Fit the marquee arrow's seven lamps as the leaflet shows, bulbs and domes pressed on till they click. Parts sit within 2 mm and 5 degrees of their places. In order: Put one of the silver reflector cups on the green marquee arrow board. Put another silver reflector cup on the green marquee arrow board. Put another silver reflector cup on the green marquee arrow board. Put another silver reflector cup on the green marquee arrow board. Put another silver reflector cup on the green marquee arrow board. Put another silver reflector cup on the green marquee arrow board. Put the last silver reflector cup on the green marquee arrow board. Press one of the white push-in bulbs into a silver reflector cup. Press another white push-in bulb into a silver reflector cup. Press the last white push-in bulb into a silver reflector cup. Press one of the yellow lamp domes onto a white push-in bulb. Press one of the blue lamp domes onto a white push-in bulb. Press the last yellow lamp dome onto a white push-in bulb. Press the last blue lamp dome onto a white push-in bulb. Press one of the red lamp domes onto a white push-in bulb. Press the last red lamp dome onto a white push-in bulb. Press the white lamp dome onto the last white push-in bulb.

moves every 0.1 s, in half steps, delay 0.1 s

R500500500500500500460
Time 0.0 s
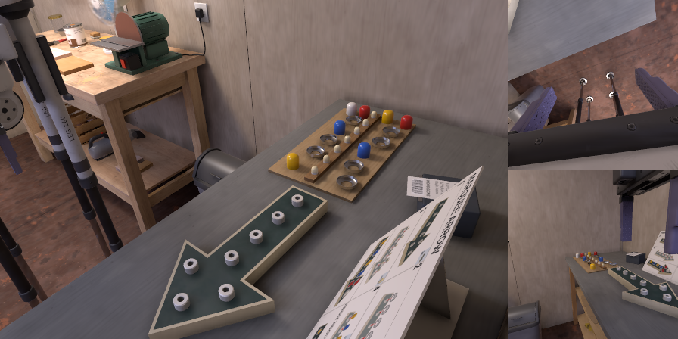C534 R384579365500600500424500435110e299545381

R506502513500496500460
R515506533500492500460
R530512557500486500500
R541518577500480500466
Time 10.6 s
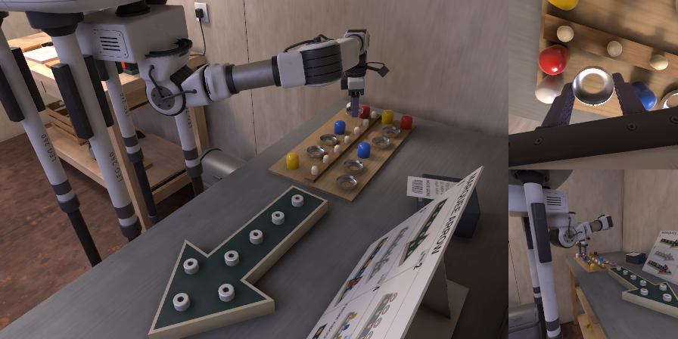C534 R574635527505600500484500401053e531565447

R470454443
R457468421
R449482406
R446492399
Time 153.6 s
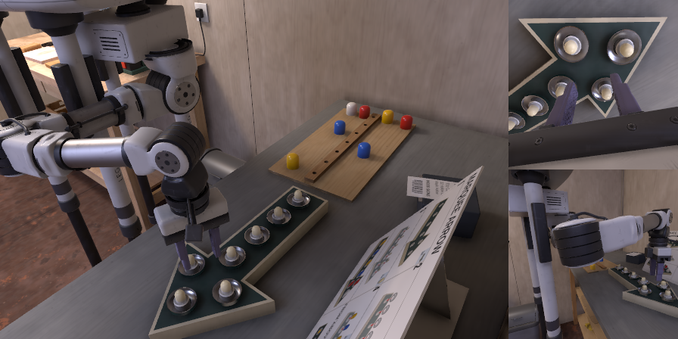C534 R471625369499600500412499453047e387578394

R575502594502494498500
R575502596
R575500596500496500500
R575500596500494500500
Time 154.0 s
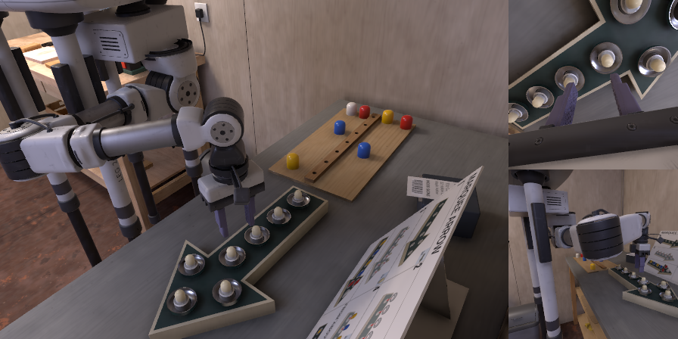C534 R488625390499600500413499450047e399576386

R573500594502494500500
R573500594502494498500
R573500594500494498500
R575500594500494498500
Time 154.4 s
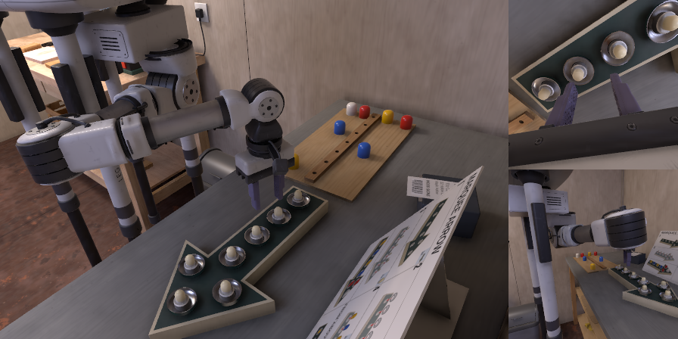C534 R502625406499600500415500447047e420573377

R575500594500494500500
R575500594502494500500
R573500594
R573500594500496498500e636496512
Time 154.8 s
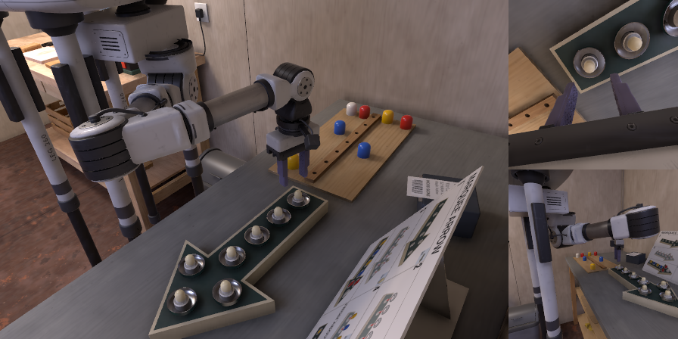C534 R518625425499600500417499444047e447569375

R575500594500494498500e634494522
R575500594500494498500e631494531
R575500594502494498500
R573500594502494498500
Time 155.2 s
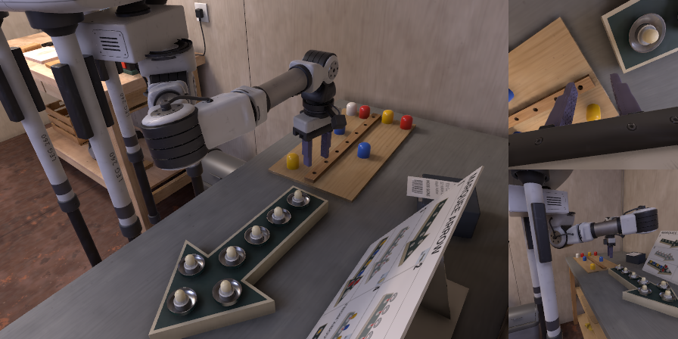C534 R534625444499600500419499441047e474568380

R573500594500494500500
R575500594500494500500
R575500594
R575500594500496498500
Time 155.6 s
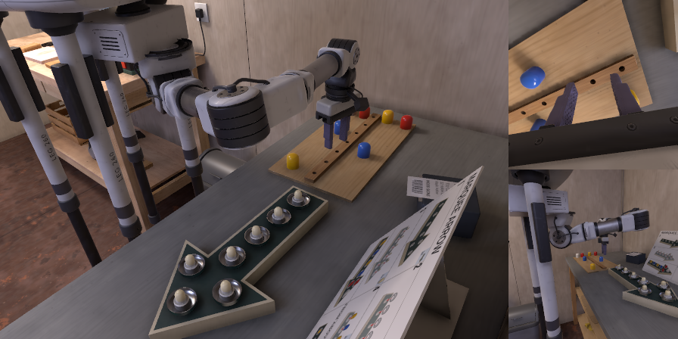C534 R551625465499600500422499437047e497567393

R575498594500494498500
R575500594500494498500
R575500594500494498500
R575500594500494498500
